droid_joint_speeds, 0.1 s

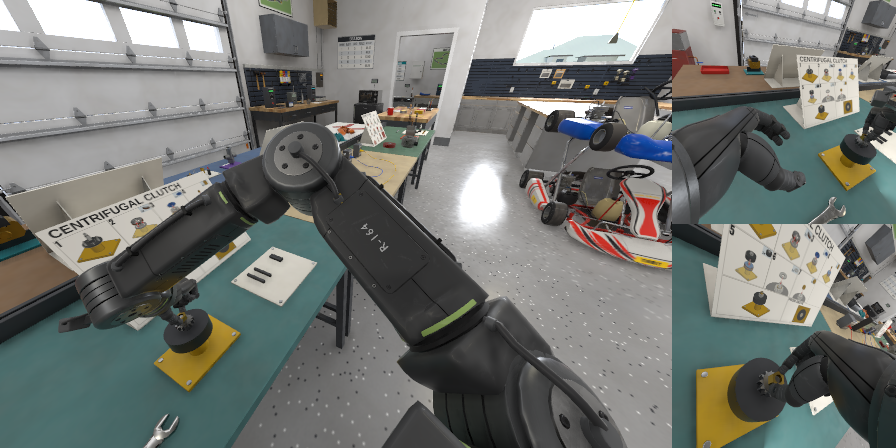R joints 118 6 -124 95 80 -71 114, 548 -5 132, 0 0 -100, 91 -41 0, 7, tips 13 25 104, 13 53 105, 6 38 52, -8 36 47, -18 35 43. L joints 64 96 -66 139 68 -32 88, 433 232 202, 19 -72 -67, -97 -26 0, 46, tips 13 -10 105, 20 -68 105, 5 -69 106, -8 -33 55, -18 -33 50. Torso joints 653. Base. Camera 120 -57 543, 63 -56 -54, -66 -75 0

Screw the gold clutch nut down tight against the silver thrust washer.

[-0.06, 0.51, 0.08, 0.40, -0.58, 0.69, -1.07, 0.89, -0.002, -0.014, 0.001, 0.000, 0.018, 0.000, 0.000, 0.000, 0.000, 0.000, 0.000, 0.000, 0.000, 0.000, 0.000, -0.01, -0.01, -0.02, 0.00, -0.06, 0.02, 0.03, 0.43, 0.000, 0.000, 0.000, 0.000, 0.000, 0.000, 0.000, 0.000, 0.000, 0.000, 0.000, 0.000, 0.000, 0.000, 0.000, 0.009, 0.000, 0.000, 0.00]
